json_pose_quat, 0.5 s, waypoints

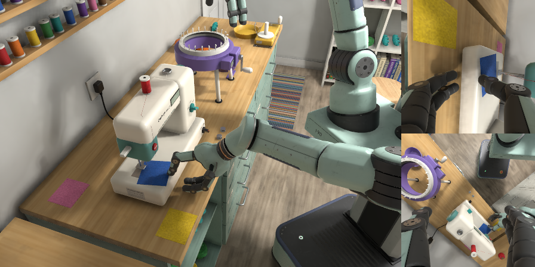R 458 -400 462, 0 0 -100, 0 100 0, 152, tips 0 -92 177, 15 90 178, -15 90 178. L 714 -185 61, 62 -39 -68, 56 -39 73, 43, tips 0 34 176, 15 -32 178, -15 -32 178. Camera 909 454 807, -29 -70 -65, -91 42 -4
{"right": {"position": [0.458, -0.400, 0.462], "rotation": [0.000, 0.000, 1.000, 0.000], "gripper": 0.152, "thumb": [0.000, -0.092, 0.177], "index": [0.015, 0.090, 0.178], "middle": [-0.015, 0.090, 0.178]}, "left": {"position": [0.714, -0.185, 0.061], "rotation": [0.345, 0.811, 0.429, 0.201], "gripper": 0.043, "thumb": [0.000, 0.034, 0.176], "index": [0.015, -0.032, 0.178], "middle": [-0.015, -0.032, 0.178]}}

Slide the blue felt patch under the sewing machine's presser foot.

{"right": {"position": [0.458, -0.399, 0.462]}, "left": {"position": [0.725, -0.194, 0.059], "rotation": [0.344, 0.811, 0.429, 0.200], "gripper": 0.044, "thumb": [0.000, 0.034, 0.177], "index": [0.015, -0.033, 0.178], "middle": [-0.015, -0.033, 0.178]}}
